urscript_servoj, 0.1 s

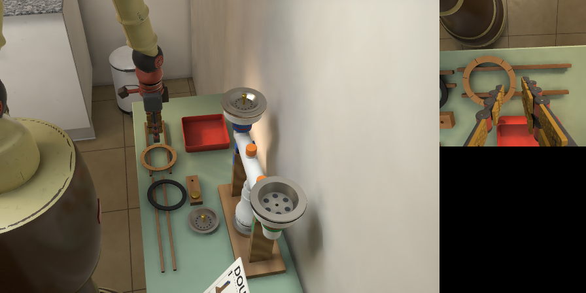R joints -45 25 48 93 0 14 45, 362 327 70, 0 -1 -100, 0 100 0, 30. Torso joints 419. Camera 351 -675 1011, 15 69 -71, 98 -19 2
servoj([-0.7781, 0.4330, 0.8339, 1.6248, -0.0030, 0.2509, 0.7772])
rq_move(197)
set_torso([0.419])

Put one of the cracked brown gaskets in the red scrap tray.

servoj([-0.7784, 0.4458, 0.8370, 1.6160, -0.0040, 0.2442, 0.7787])
